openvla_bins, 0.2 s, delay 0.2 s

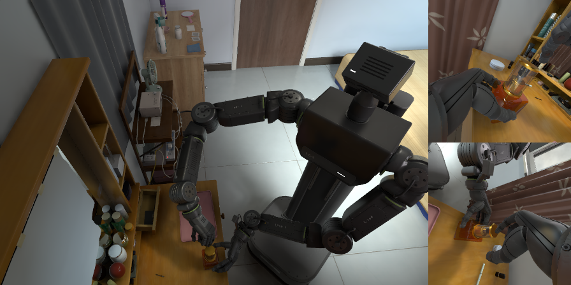R -41 347 899, -18 90 40, 92 30 -26, 28, tips 13 8 104, 19 60 106, 6 36 62, -8 34 56, -18 33 50. L -1 429 968, -90 36 23, -13 -74 66, 65, tips 16 -3 105, 17 -81 107, 5 -79 106, -10 -80 102, -22 -75 92. Base. Camera 1805, 0 -66 -75

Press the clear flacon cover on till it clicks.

141 107 128 128 128 128 101 128 128 128 127 129 128 128 128 128 128 128 128 128 128 128 147 123 128 128 128 128 255 128 126 129 128 129 128 128 128 128 128 128 128 128 126 127 128 128 128
